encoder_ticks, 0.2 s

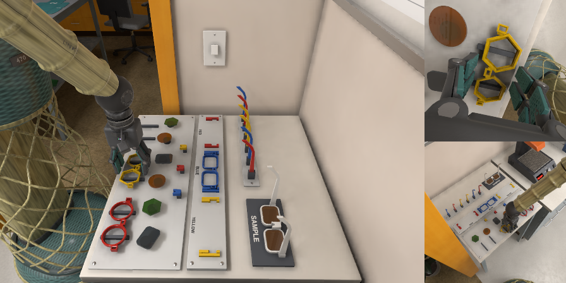R joints 127 17 31 124 -75 -35 -28, 580 -83 26, 0 1 -100, -96 -29 0, 66. Torso joints 735. Base. Camera 990 -554 592, -26 72 -64, 94 34 0
3492,2244,2396,3454,1192,1649,1734,66,735,0,0,2048

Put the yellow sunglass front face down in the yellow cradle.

3492,2245,2396,3454,1192,1649,1734,48,735,0,0,2048
